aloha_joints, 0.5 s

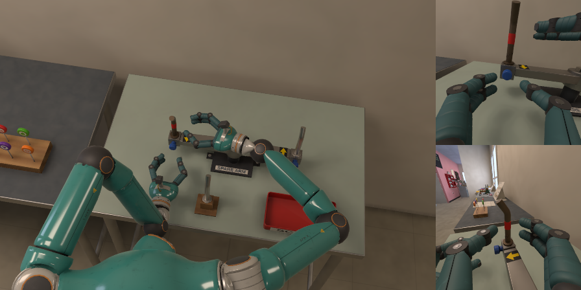R joints 46 68 -33 104 140 -24 21, 554 -142 186, 49 87 -10, 87 -49 4, 35, tips 0 -27 145, 12 26 146, -12 26 146. L joints 120 6 -129 112 -164 101 67, 493 -69 88, 98 -20 -5, -20 -98 7, 38, tips 0 28 146, 12 -27 147, -12 -27 147. Torso joints 469. Base. Camera -307 -121 1454, 53 -6 -85, -8 -100 3
[2.097, 0.104, -2.244, 1.948, -2.868, 1.764, 1.162, 0.30, 0.000, 0.028, 0.146, 0.012, -0.027, 0.147, -0.012, -0.027, 0.147, 0.797, 1.184, -0.580, 1.824, 2.444, -0.417, 0.369, 0.28, 0.000, -0.027, 0.145, 0.012, 0.026, 0.146, -0.012, 0.026, 0.146, 0.469, 0.000, 0.000, 0.000]

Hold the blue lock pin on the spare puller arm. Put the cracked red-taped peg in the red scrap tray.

[2.117, 0.017, -2.343, 1.899, -2.862, 1.768, 1.241, 0.30, 0.000, 0.028, 0.146, 0.012, -0.026, 0.147, -0.012, -0.026, 0.147, 0.689, 1.024, -0.439, 1.760, 2.429, -0.502, 0.317, 0.28, 0.000, -0.027, 0.145, 0.012, 0.026, 0.146, -0.012, 0.026, 0.146, 0.469, 0.000, 0.000, 0.000]
